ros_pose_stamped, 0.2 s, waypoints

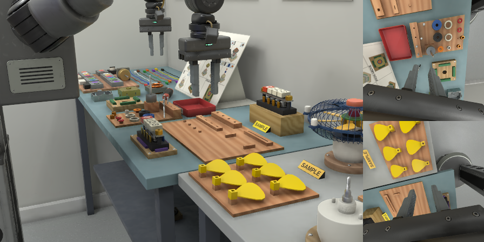R 412 -246 1057, 0 1 -100, -100 -6 0, 36. L 450 349 1074, 0 0 -100, -95 31 0, 24. Base. Camera 69 -1175 1274, 28 92 -28, 95 -30 -3
right_pose: {position: {x: 0.4119, y: -0.2459, z: 1.0571}, orientation: {x: -0.727, y: 0.686, z: 0.004, w: 0.002}}
right_gripper: {position: 0.0365}
left_pose: {position: {x: 0.4498, y: 0.3494, z: 1.0741}, orientation: {x: 0.588, y: -0.809, z: -0.002, w: 0.000}}
left_gripper: {position: 0.0237}
base: {forward: 0.0000, left: 0.0000, turn_left: 0.000}

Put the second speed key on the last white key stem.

right_pose: {position: {x: 0.4153, y: -0.2529, z: 1.0587}, orientation: {x: -0.727, y: 0.686, z: 0.001, w: -0.001}}
left_pose: {position: {x: 0.4504, y: 0.3501, z: 1.0735}, orientation: {x: 0.588, y: -0.809, z: -0.002, w: 0.000}}
